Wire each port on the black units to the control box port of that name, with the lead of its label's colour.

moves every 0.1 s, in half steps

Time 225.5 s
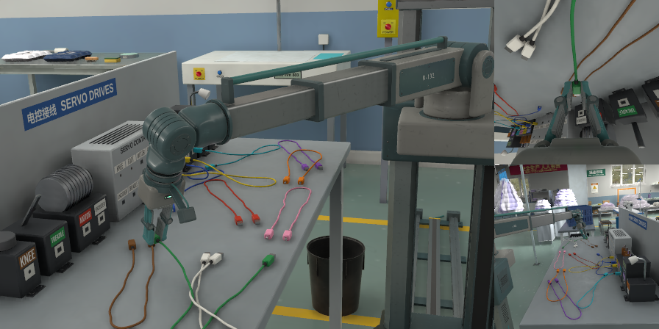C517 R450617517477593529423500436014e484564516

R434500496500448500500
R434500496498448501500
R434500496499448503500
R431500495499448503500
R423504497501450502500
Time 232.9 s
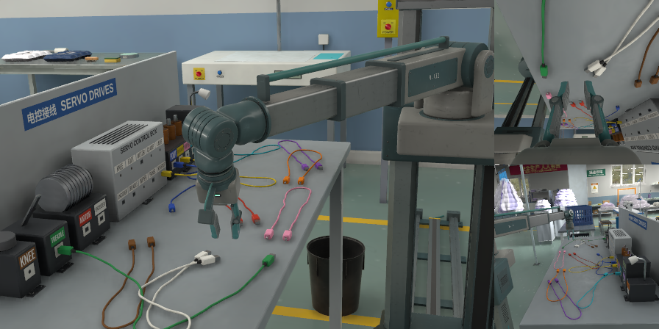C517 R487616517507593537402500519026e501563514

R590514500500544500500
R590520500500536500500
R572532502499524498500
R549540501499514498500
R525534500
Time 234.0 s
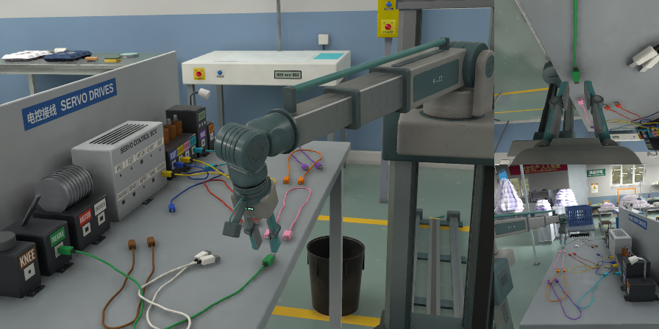C517 R504624517516593534409500542026e512569516

R503548501
R502542499
R500528500
hold
hold
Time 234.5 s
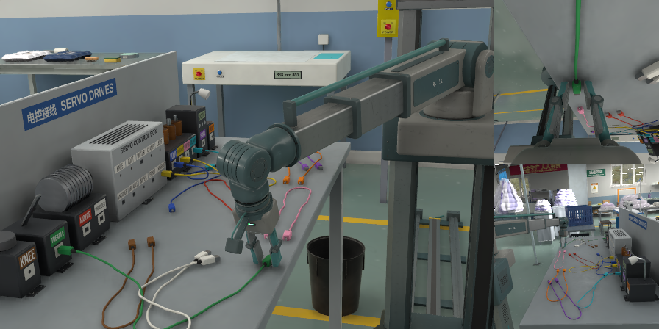C517 R504631517516593534409500542026e513576516

R500502500500500500474
hold
hold
hold
hold
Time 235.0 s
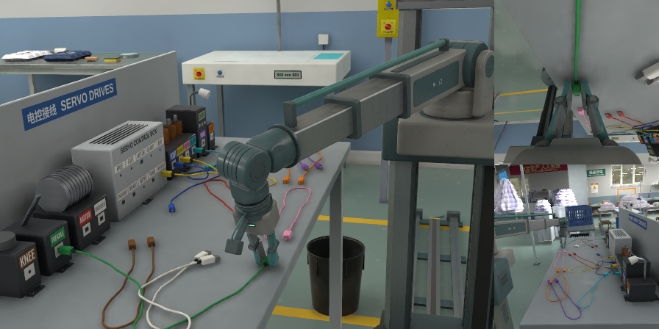C517 R504631517516593534409500542014e513576516

hold
hold
hold
R500478500
R500452500500498500500
R500418500500494500500
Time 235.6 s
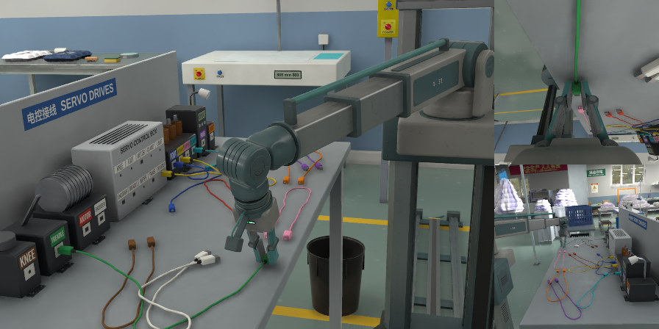C517 R504629517516593534409500541014e513574516

R497394503500486500500
R490382514500474500500
R478382530500464500500
R465406549500456500500
R455432561500452500500
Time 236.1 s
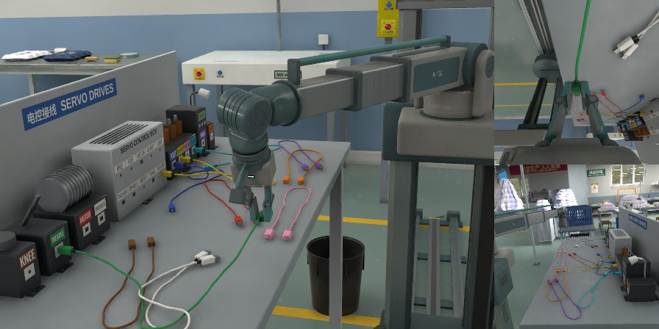C517 R502607521509593536403500525014e514555518

R447464570503450501500
R440484576503450501500
R439496579503450501500
R440502580500450500500
R440506580500448500500
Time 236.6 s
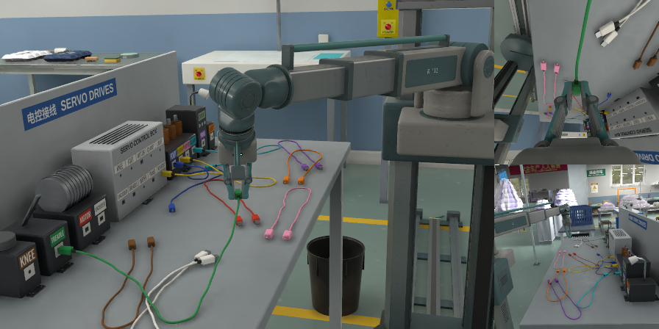C517 R490603536497593537400500490014e511551531

R439506579500448500500
R437506579501448502500
R437506579501450502500
R438506581501450502500
R440506580500450500500
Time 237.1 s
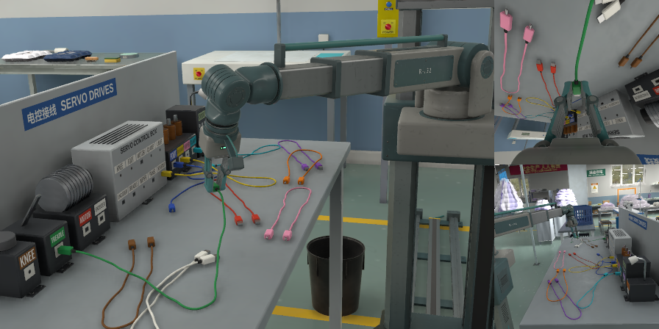C517 R478604552484593534410500456014e507552548

R440506580500450500500
R440506580500450500500
R438506581501450502500
R440508580501450502500
R438506581501450502500
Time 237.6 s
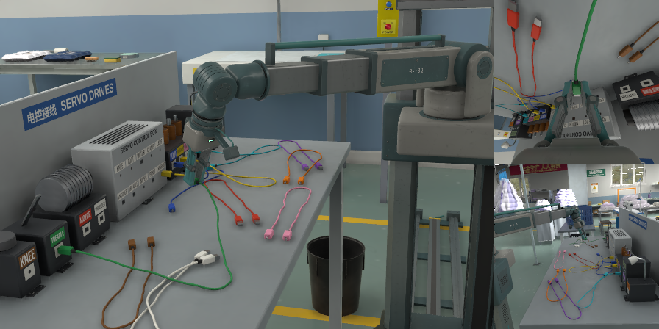C517 R466605568473593526430500428014e503554566

R438508581500448500500
R434510582500448500500
R432516583500450500500
R425532585501454502500
R420548583501462502500
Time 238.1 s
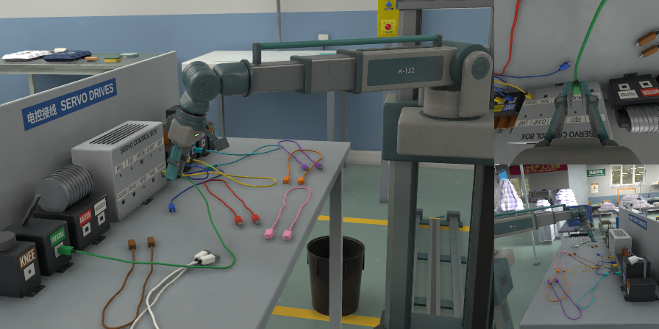C517 R453608585466593515459500409014e495556585

R423564567500472500500
R433570547500482500500
R448568527
R463556516
R478538509
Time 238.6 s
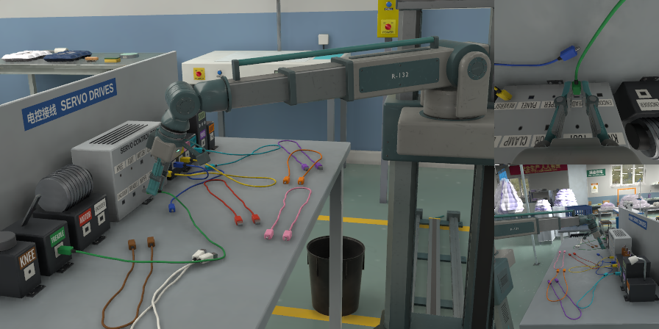C517 R440621594464593510472500404014e484567595

hold
R496506501
hold
hold
hold
R496500501
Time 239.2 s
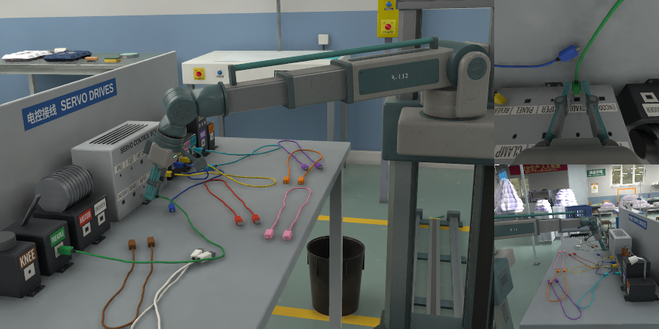C517 R439623595464593510471500404014e483569596

R492498502
R489498504
R487498504
R487498504
R485498505
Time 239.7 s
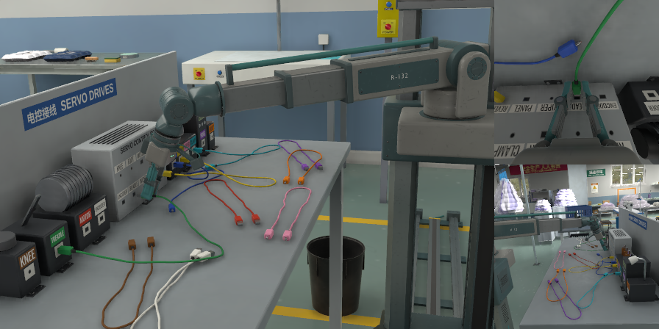C517 R437623595464593510471500404014e481569596

R485498505
R485500505
R485500505
R485500505
R485500505
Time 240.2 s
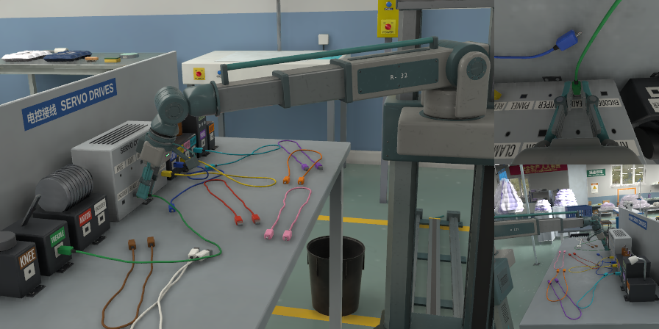C517 R434623596464593510471500404014e478569597

R483500506
R481500506501500502500
R478500505501500504500
R478500505
hold
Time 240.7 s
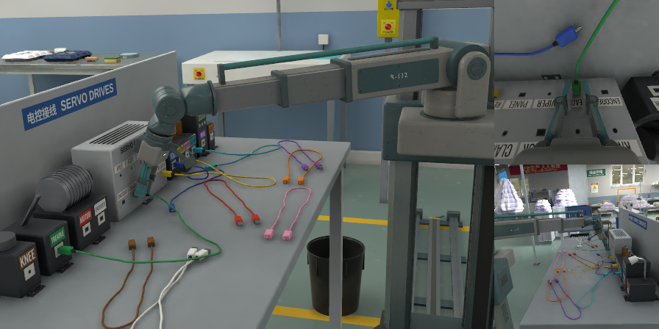C517 R433623597465593510471500404014e476569597

hold
hold
hold
hold
hold
R494500502
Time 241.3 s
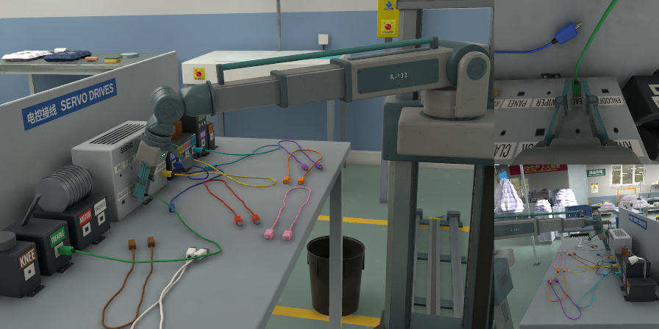C517 R432623597465593510471500404014e476569598

R502500499501500502500
R504500499
hold
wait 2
R504500501500500500512
hold
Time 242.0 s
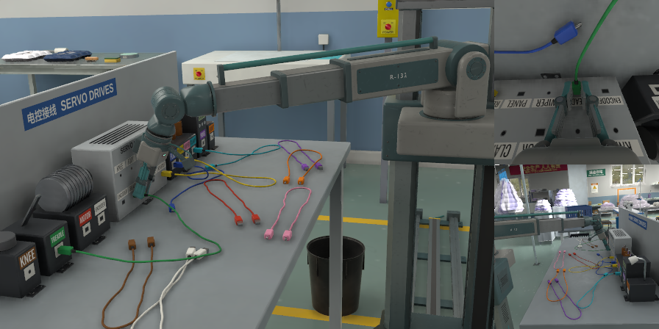C517 R432623597464593511471500404014e477569597

hold
hold
hold
hold
hold
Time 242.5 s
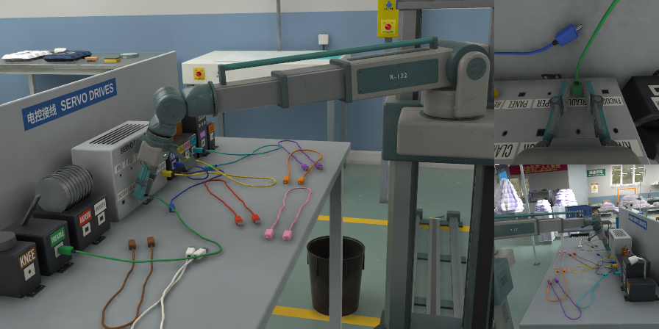C517 R432623597464593511471500404026e477569597

hold
hold
hold
hold
hold
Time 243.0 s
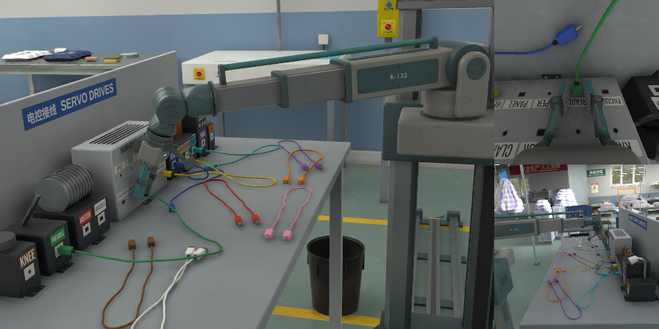C517 R432623597464593511471500404026e477569597

R511478496
R525458494500498500500
R532452494500486500500
R530460496500472500500
R523474501500460500500
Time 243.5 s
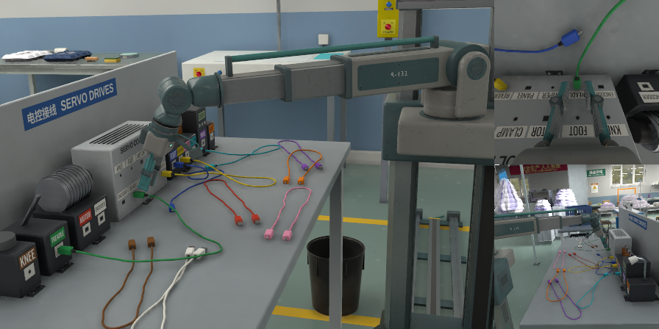C517 R436617596463593508477500403026e481563598

R518484503500454500500
R516488503500452500500
R514492504500450500500
R513494506500450500500
R514496506500450500500
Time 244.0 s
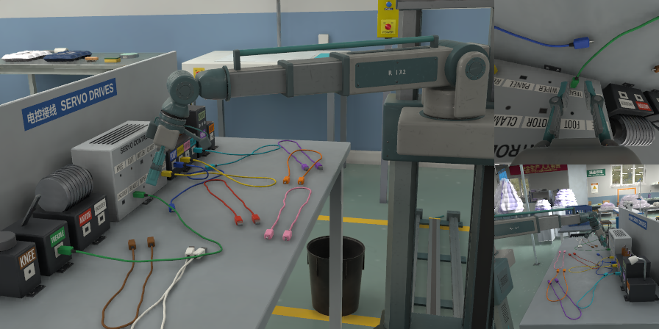C517 R440614597463593496510500401026e485561605

R514498506500452500500
R513500506500452500500
R513500506500450500500
R513502506500450500500
R513502508500450500500
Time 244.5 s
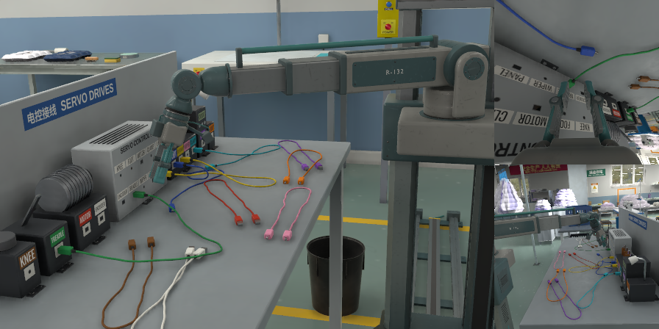C517 R442614598466593484543500410026e486561612

R513504508500452500500
R513504506500452500500
R511504507500450500500
R511506507500450500500
R511506507500450500500
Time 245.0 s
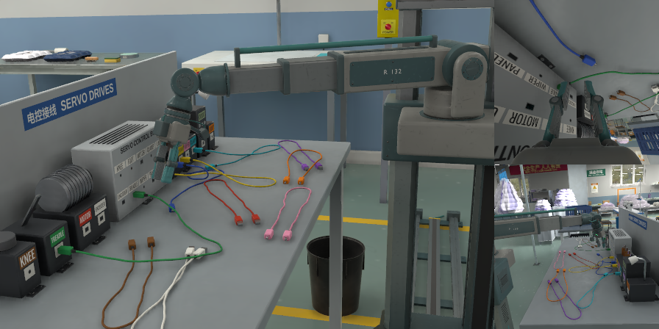C517 R445615600473593474571500429026e485562618

R510506505500452500500
R510506505500452500500
R510508505500452500500
R510510505500450500500
R509510501500450500500
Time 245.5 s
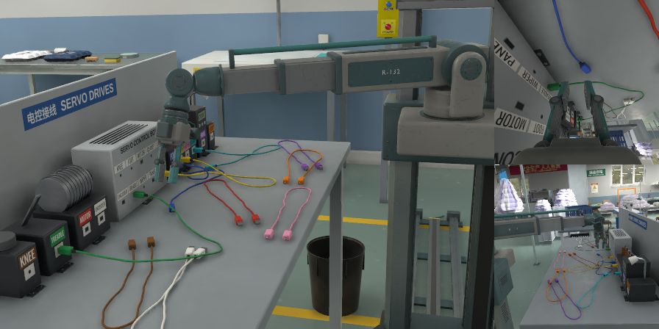C517 R447616601484593466590500457026e481563622

R507510502500450500500
R506512500500450500500
R506512500500452500500
R504514501500452500500
R504514499499454498500
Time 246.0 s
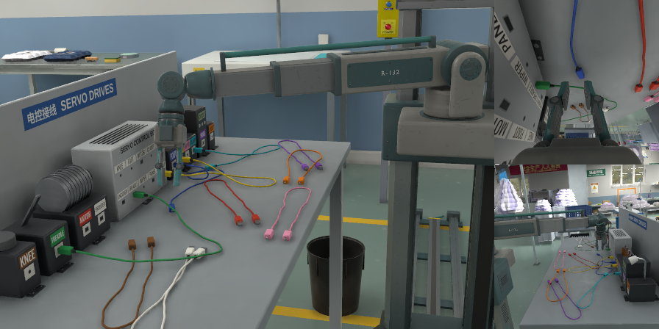C517 R448618601495593463599501487026e476565624

R503516497499456498500
R501516496500462500500
R502518493500468500500
R502520493500476500500
hold
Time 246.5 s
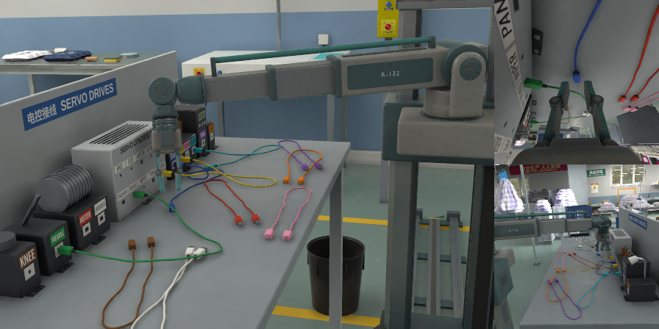C517 R449622600506593463599500516026e470568623

hold
R500502500500498500500
hold
hold
R500520494
R500540487500502500500
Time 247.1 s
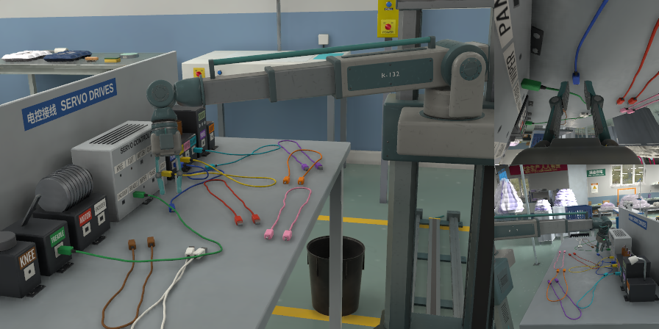C517 R449623599507593463598500519026e470569623

R501550483
R501544485
R501526489
hold
hold
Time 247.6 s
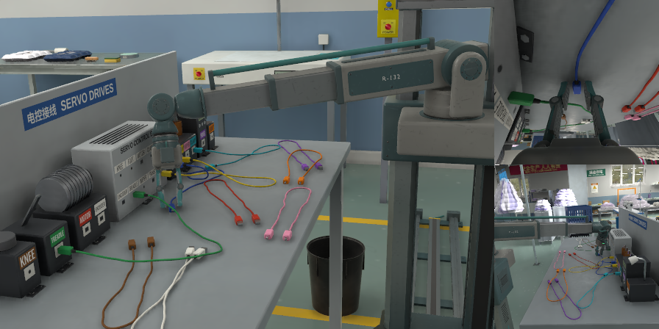C517 R449631597507593463598500518026e470576621

R502502499500500500474
hold
hold
R500500500
hold
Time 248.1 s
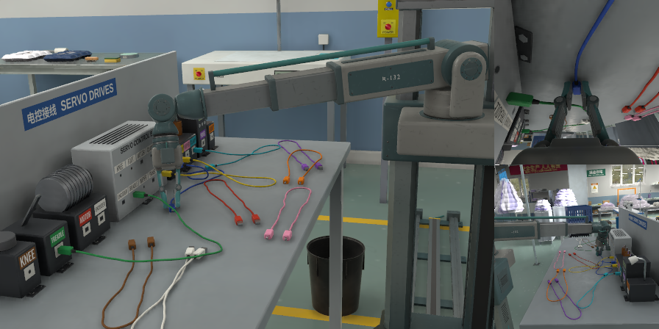C517 R449631597507593463598500518014e470576621

hold
hold
hold
R499482509
R497462516500502500500
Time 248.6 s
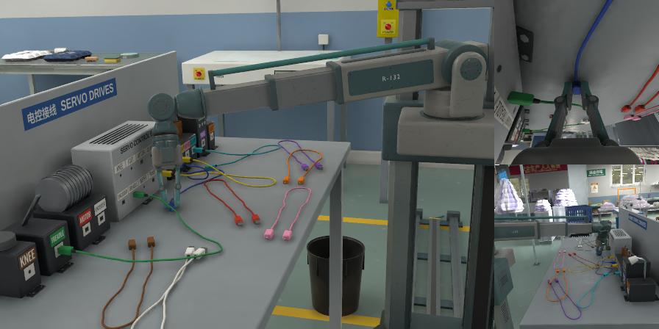C517 R449630597507593463598500518014e470575621

R497440518500508500500
R497432511500516500500
R499442504500528500500
R501458502500538500500
R500474500500544500500
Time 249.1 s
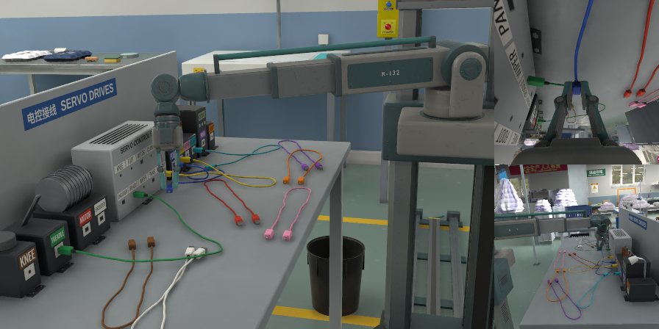C517 R449619599501593462600500502014e472566623

R499482498500548500500
R499486498500548500500
R501486496500550500500
R501486496500550500500
R501486496500548500500
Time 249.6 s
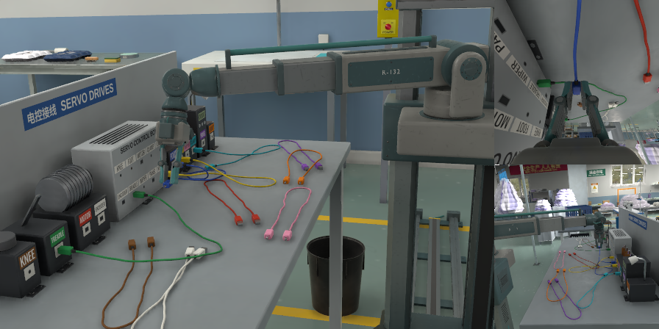C517 R449616599488593464595500469014e479563622

R499486496500548500500
R499486496500548500500
R501486496500550500500
R501486496501550502500
R500488494501548502500
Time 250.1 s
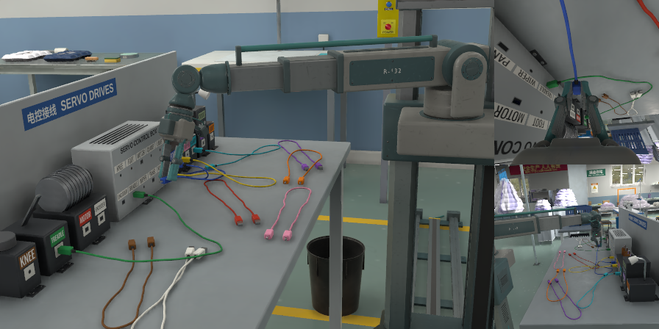C517 R449613598477593471579500439014e486560618

R498488494500548500500
R498488494500548500500
R498488494500550500500
R498488494500550500500
R498488492500548500500
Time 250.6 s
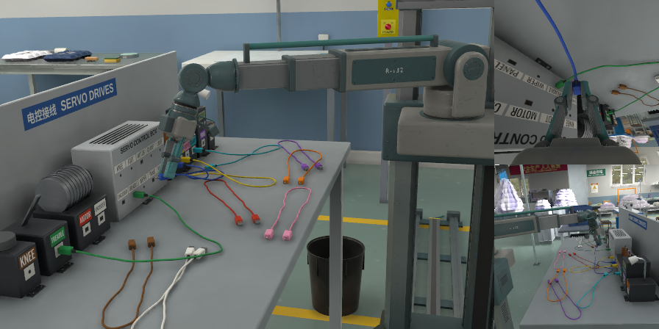C517 R448611597469593479557500418014e490558613

R498486492500548500500
R496486493500548500500
R496486493500550500500
R496488493500550500500
R494490494500550500500
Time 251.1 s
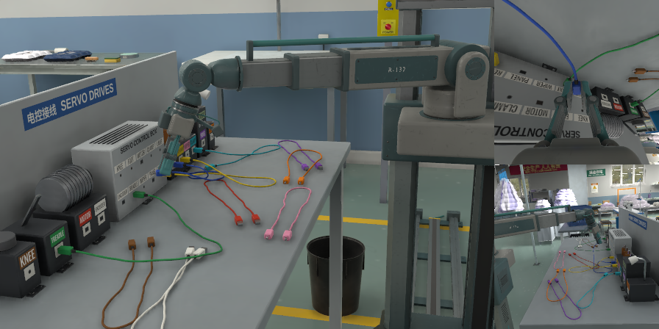C517 R448608595464593490526500403014e492556606

R494490494500548500500
R492490494500548500500
R492490494500548500500
R488490495501548502500
R486490496500546500500
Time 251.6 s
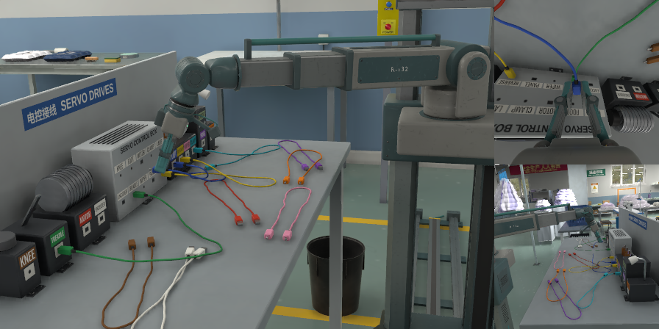C517 R446606594463593504489500401014e491554599

R476492497500540500500
R467496502500534500500
R458502507500522500500
R457506510
R467506509
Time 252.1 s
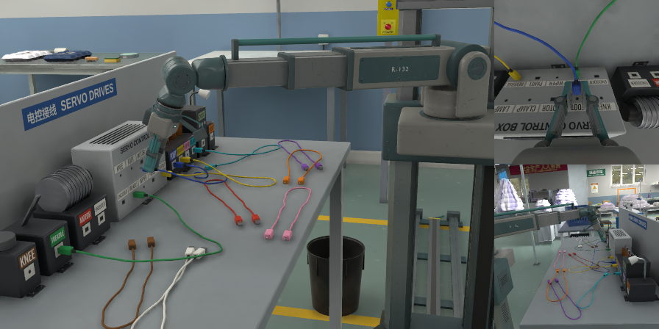C517 R439606595464593511471500404014e484554596

hold
R492502502
hold
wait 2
R498500501
R494498502499500496500
